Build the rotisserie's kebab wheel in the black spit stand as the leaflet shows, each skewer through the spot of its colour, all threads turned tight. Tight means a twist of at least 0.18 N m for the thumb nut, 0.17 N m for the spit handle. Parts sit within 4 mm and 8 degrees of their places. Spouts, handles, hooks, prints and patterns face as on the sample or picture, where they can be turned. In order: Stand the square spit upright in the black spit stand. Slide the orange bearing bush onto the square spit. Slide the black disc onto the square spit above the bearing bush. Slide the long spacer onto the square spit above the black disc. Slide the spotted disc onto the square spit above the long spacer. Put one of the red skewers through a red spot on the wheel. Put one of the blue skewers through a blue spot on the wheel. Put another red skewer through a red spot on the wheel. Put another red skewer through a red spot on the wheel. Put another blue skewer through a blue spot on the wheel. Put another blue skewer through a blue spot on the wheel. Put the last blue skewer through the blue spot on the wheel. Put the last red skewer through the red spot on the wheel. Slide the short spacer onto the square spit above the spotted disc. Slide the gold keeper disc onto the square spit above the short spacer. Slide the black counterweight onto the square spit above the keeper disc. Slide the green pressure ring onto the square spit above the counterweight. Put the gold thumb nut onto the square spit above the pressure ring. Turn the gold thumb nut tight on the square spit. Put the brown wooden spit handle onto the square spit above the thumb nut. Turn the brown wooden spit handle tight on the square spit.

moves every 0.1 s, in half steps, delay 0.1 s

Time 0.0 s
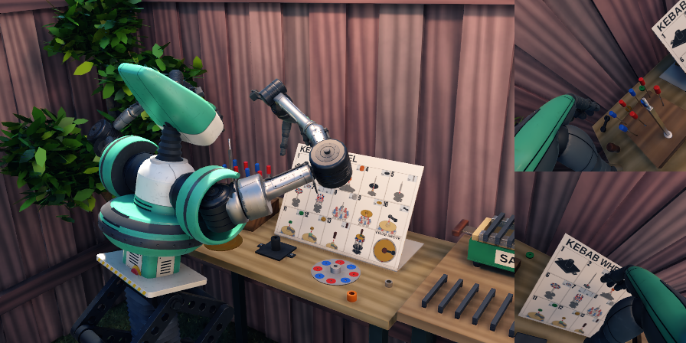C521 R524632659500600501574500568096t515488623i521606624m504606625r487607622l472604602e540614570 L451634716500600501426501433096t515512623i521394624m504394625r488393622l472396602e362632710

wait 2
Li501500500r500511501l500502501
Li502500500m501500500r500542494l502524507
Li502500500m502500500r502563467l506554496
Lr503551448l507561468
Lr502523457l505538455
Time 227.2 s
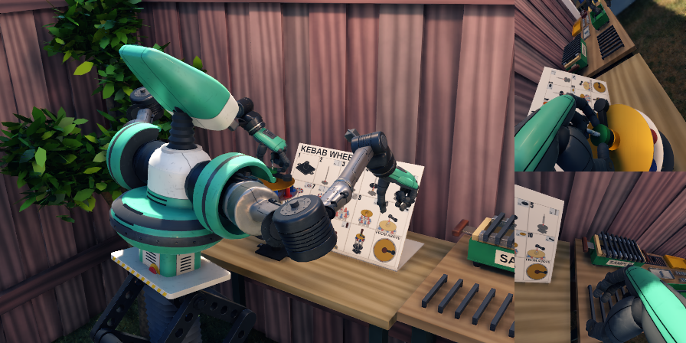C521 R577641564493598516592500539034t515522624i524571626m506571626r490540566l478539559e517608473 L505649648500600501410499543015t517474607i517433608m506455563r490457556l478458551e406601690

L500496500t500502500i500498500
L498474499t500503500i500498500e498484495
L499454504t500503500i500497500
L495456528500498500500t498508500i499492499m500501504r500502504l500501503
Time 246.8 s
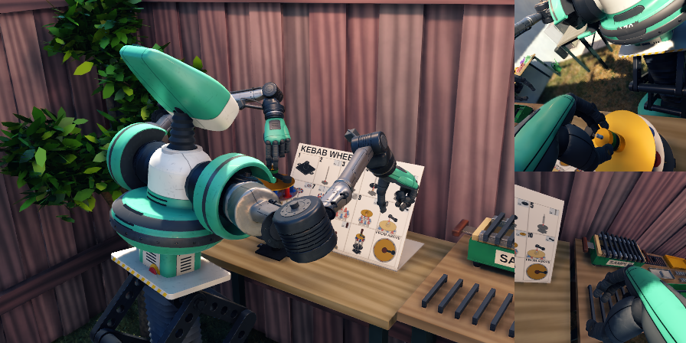C521 R577641564493598516592500539034t515522624i524571626m506571626r490540566l478539559e517608473 L504641648500600500493500600021t515472624i524437625m506435626r490457556l478458551e426607690

L498500499500412500500t501501500i500498500e419484509
L497500501500392500500t501501500i500498500m500498500
L500498500501390498500t501502500i500497500m500498500
L500498500500392500500t500505500i500494500m500495500r500501501l500501501e433466491
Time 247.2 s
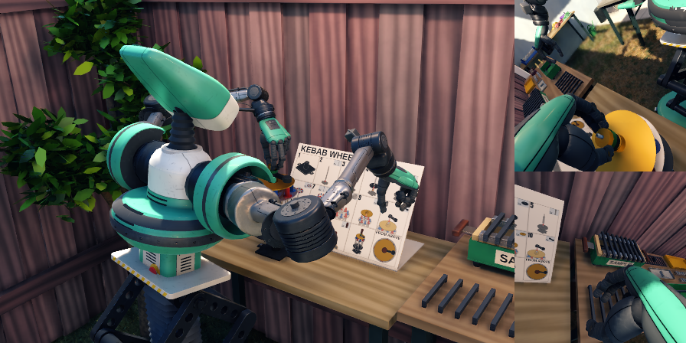C521 R577641564493598516592500539034t515522624i524571626m506571626r490540566l478539559e517608473 L504642648500600501436499577025t516474625i524435625m506433626r490457556l478458551e410604691

L501498498498394499500m500495499r500501502
L501498498498396499500m500497500r500502506l501502505
L501500498500398500500t499501500m500499500r500501504l501501504
L500498500500396500500r500501506l501502504e522440476
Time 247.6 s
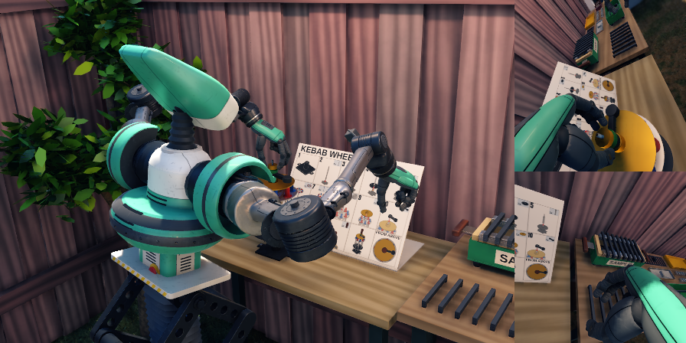C521 R577641564493598516592500539034t515522624i524571626m506571626r490540566l478539559e517608473 L504642648500600499401500513035t516478625i524429625m507428625r490459560l479460554e404595688

L502498501502392501500r500501505l500501504
L502500501502388501500i499499500
L502500501502386501500e586428454
L500500500502388501500r500500501
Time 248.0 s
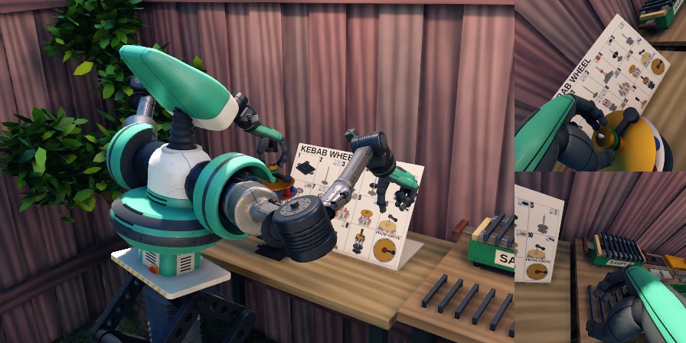C521 R577641564493598516592500539034t515522624i524571626m506571626r490540566l478539559e517608473 L504642648500600499420500440035t515479625i524429625m507428625r490460565l478461559e416581681

L500498500502388501500e598446441
L500500500499388502500
L500500500499388502500e591474441
L499502497500388504500e579474434
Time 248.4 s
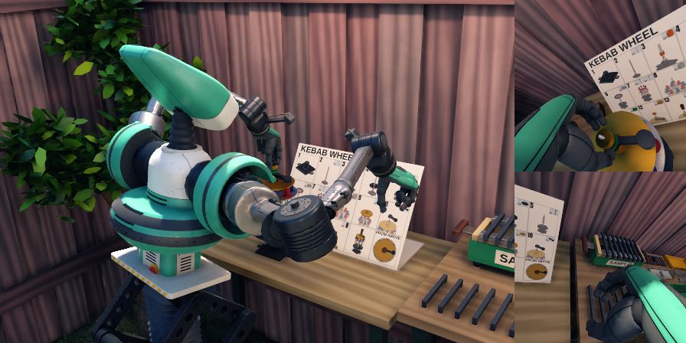C521 R577641564493598516592500538034t515522624i524571626m506571626r490540566l478539559e517608473 L505642649501600500486500401036t515479625i523428625m507428625r490460566l478461559e435573670

L499500497501388503500e569478432
L499498497499388502500
L498498499500390500500e550510470
L497500501499400502500e538508474
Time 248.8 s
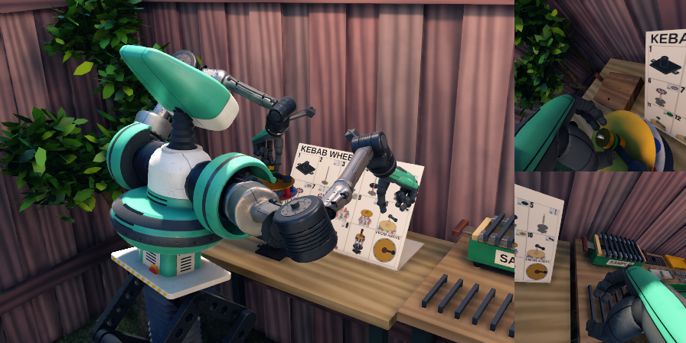C521 R577641564493598516592500539034t515522624i524571626m506571626r490540566l478539559e517608473 L504641648500600501562500422036t515479625i523428625m507428625r490460566l478461559e447571659

L498502499499414502500e526476439
L500500500500444500500e513464432
L501496498501476498500
hold
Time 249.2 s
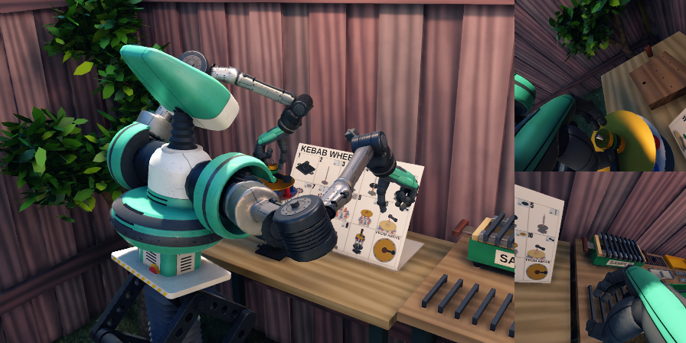C521 R577641564493598516592500539034t515522624i524571626m506571626r490540566l478539559e517608473 L504642649500600501593501464036t515479625i523428625m507428625r490460566l478461559e451567649

L499500502
Lt500498500m500502500
L500498500500502500500t500494500i500504500m500505500
L499498497500506500500m500505500
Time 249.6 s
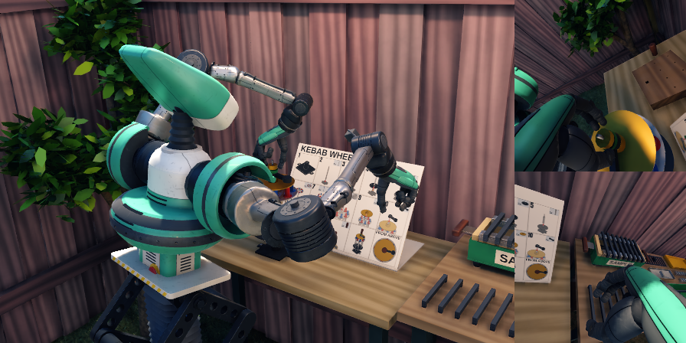C521 R577641564493598516592500539034t515522624i524571626m506571626r490540566l478539559e517608473 L504642649500600501593500464034t515478625i523428625m506429625r490460566l478461559e451567649

L499498497500514500500t500495500i500504500m500505500
L500500500500526500500t500500499i500504500m500505500
L499500502500554500500t500501500m500505500
L497500501500584500500i500504501m500500499e468492522
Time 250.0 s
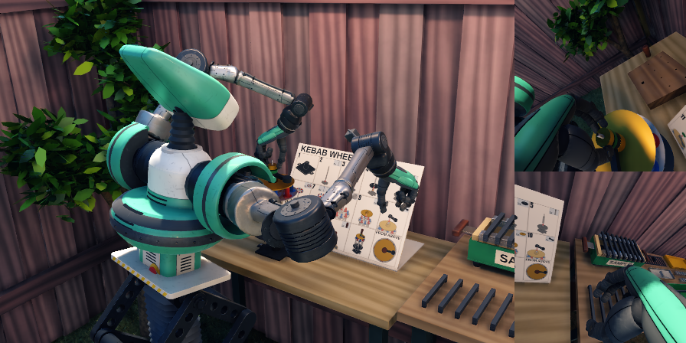C521 R577641564493598516592500539034t515522624i524571626m506571626r490540566l478539559e517608473 L504642649500600501587501451025t516474624i523434625m506435626r490460566l478461559e449566650

L500500500500602500500i500504500
L500500500500606500500i500505500m500499500e450506556
L500498500500608500500t500494499i500503499m500503500
L500500500500608500500t500487497i499505498m500506498r500500498l501499499
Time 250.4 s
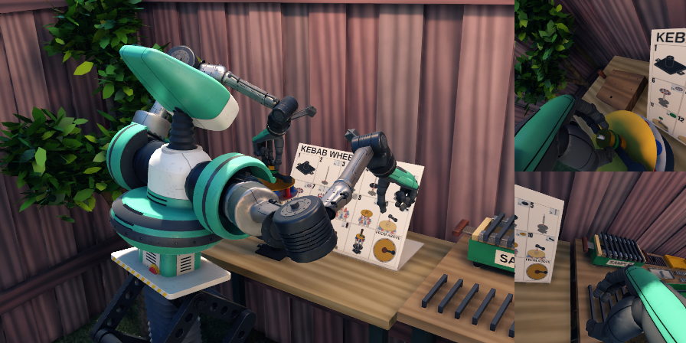C521 R577641564493598516592500539034t515522624i524571626m506571626r490540566l478539559e517608473 L504642649500600500533501405025t516476625i524437626m506435625r490460566l478461559e439566660

L500500500500608500500t501481495i499508497m499508497r500500497l501499497
L501498498500608500500i499509497m499507497e415522559
L500498500500608500500t501483495i499510497m500508497r500500497l501500497
L500498500501608498500r500500497e407548563
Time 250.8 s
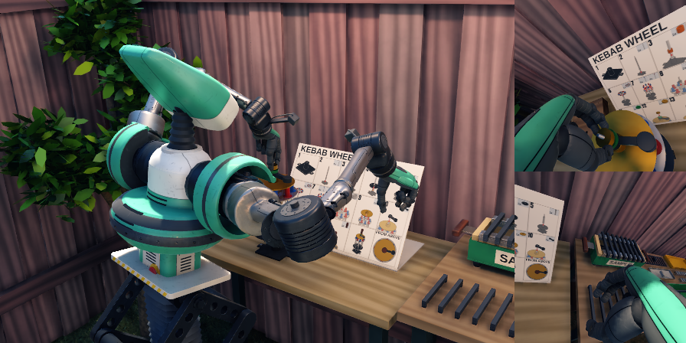C521 R577641564493598516592500539034t515522624i524571626m506571626r490540566l478539559e517608473 L504642648499600500456500410021t515473624i524436625m506437625r490460563l479460556e422571672

L498498499498606499500l500500498
L498498499498606499500t502483495r500500497l500500498e420568553
L500498500500606500500
L500498500501602498500r500499497l500499498
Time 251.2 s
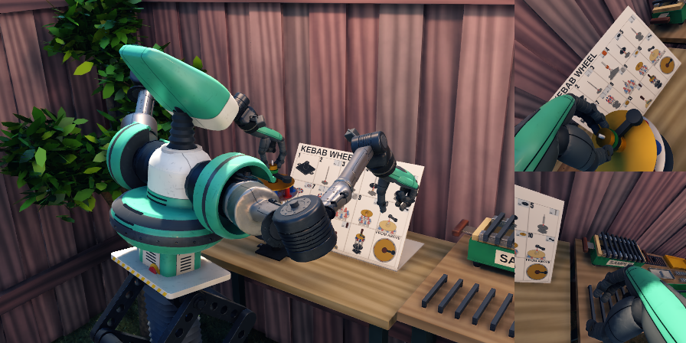C521 R577641564493598516592500539034t515522624i524571626m506571626r490540566l478539559e517608473 L504642648500600500406500466021t515473624i524436625m507437625r491460559l479460554e406584683

L500498500498598499500
L498498499498598499500e499578532
L498500499500600500500r499499499l500499499
L499500502500604500500
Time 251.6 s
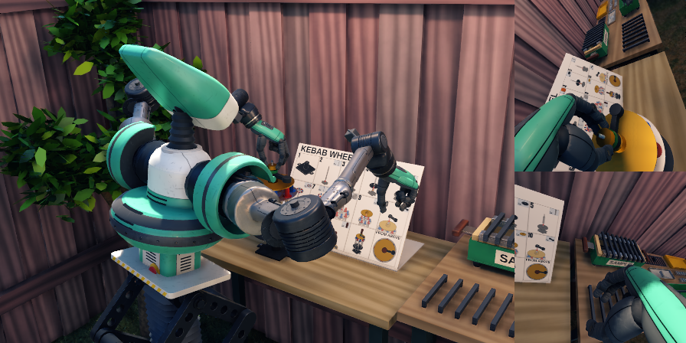C521 R577641564493598516592500539034t515522624i524571626m506571626r490540566l478539559e517608473 L504642648500600500406500535021t515473624i524436625m507437625r491459557l479459552e405599689

L500500500500608500500
L499500497500610500500r500499499
L499500497500606500500
L500498500498594499500e580514492
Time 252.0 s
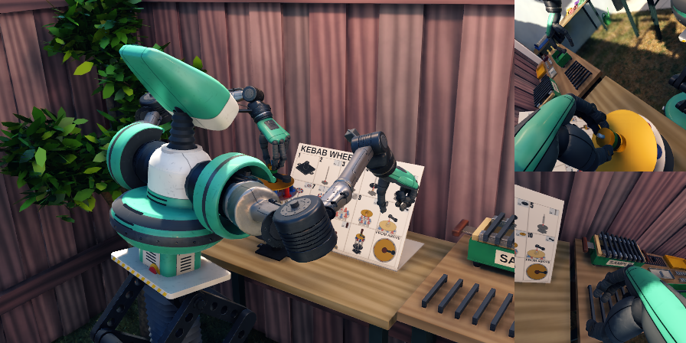C521 R577641564493598516592500539034t515522624i524571626m506571626r490540566l478539559e517608473 L504642648500600500457500590021t515473624i524436625m507437625r490458556l478459551e420606691

L500498500498572499500
L498498499500538500500t502485496m499507498r500499499
Lt502488497i499508497m499505498
Li499508498
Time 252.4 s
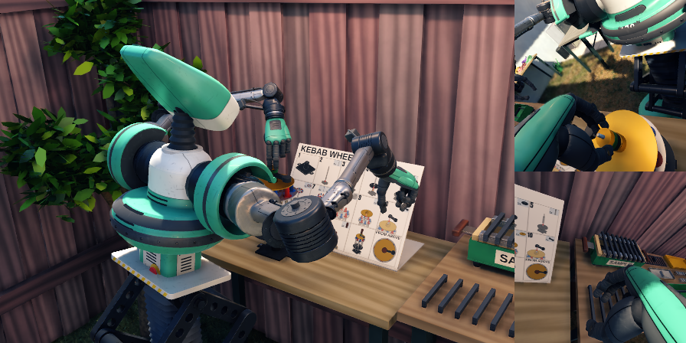C521 R577641564493598516592500539034t515522624i524571626m506571626r490540566l478539559e517608473 L505642648500600500497500600021t516473624i524436625m506438625r490457556l478459551e428607689

Lm500505498
Li498508498
Lt501490498i498507498m500504499
L500498500500494500500t501496499i500503499m500502499
L500498500500484500500t500501500i501500500m499500500
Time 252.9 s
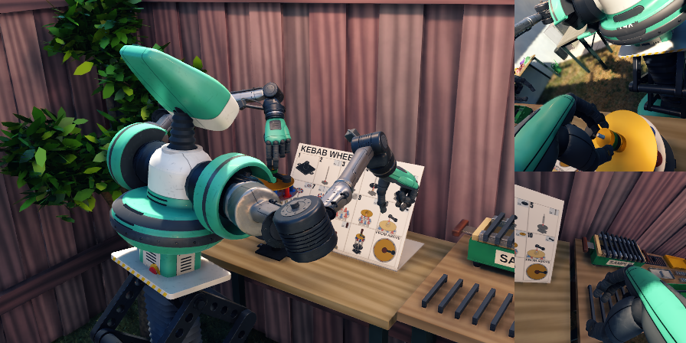C521 R577641564493598516592500539034t515522624i524571626m506571626r490540566l478539559e517608473 L504642648500600500497500600021t515473624i523436626m506437625r490457556l478459551e428607690

L497500501503452499500i501499500m500499500e457490507
L497500501502416501500t500501500i500498500m500498500
L497498501500396500500t501502500i500497500m500497500e411480504
L498498499499390497500t501504500i500495500m500495500r500500501
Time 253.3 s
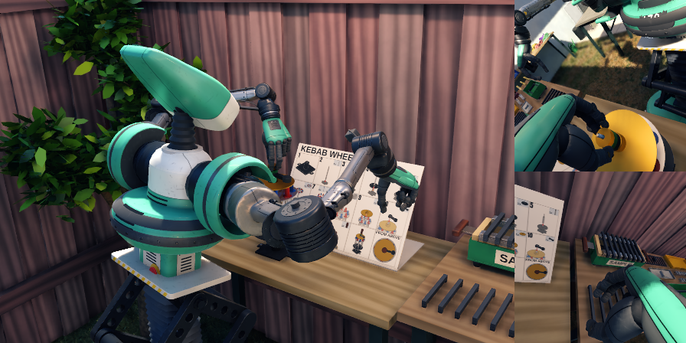C521 R577641564493598516592500539034t515522624i524571626m506571626r490540566l478539559e517608473 L504642648499600501456499590025t515475624i525434626m506435625r490457556l478459551e415605691

L500498500501392498500t500504500i500494500m500493500r500501502l501502503
L501500498500396500500t500502500i499496500m500494500r500502506l500502505e449464489
L501498498501398498500m500497500r500501504
L501498498501398498500r500501506
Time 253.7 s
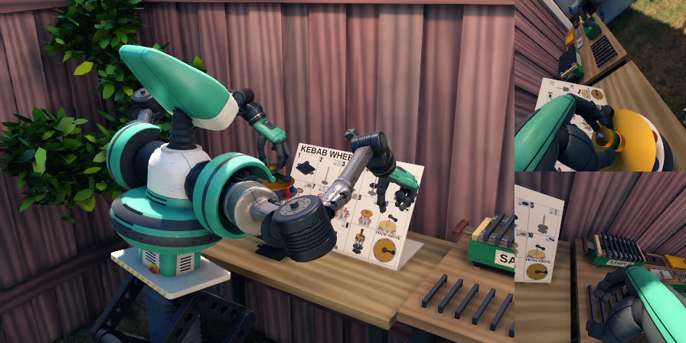C521 R577641564493598516592500539034t515522624i524571626m506571626r490540566l478539559e517608473 L504642648499600500406499535036t516479624i524429626m506427625r490459560l478461555e404598689

L501498498499398497500m500501500r500501505l501500502e515444478
L500500500500394500500r500502503
L502500501500390500500r500500502l500500502
L502500501500388500500t499499500r500500501l500500502e581430456
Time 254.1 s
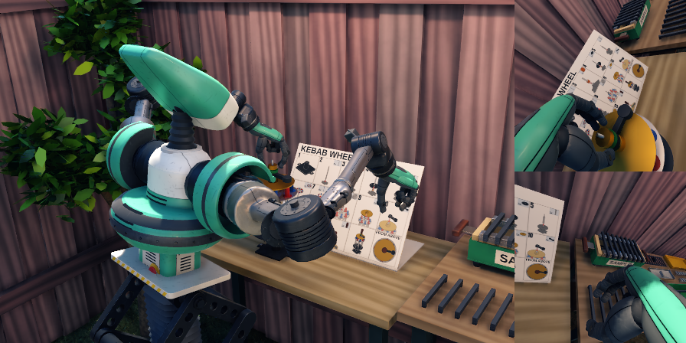C521 R577641564493598516592500539034t515522624i524571626m506571626r490540566l478539559e517608473 L504642648500600500407500463035t516479624i524428626m506428625r490460565l479461557e411586684

L502500501502388501500
L500498500501388503500e598442441
L501498498499388502500
L499500497499388502500l500500501e591470441
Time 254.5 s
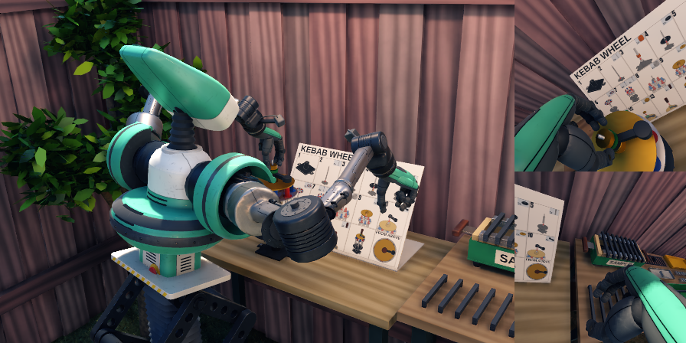C521 R577641564493598516592500539034t515522624i524571626m506571626r490540566l478539559e517608473 L505642649501600500462500408034t515478624i524428626m506428625r490460566l479461559e429574673

L498502499501388503500e584478438
L498500499501388503500e571476433
L499500497499390502500
L499500497500390500500e555506463
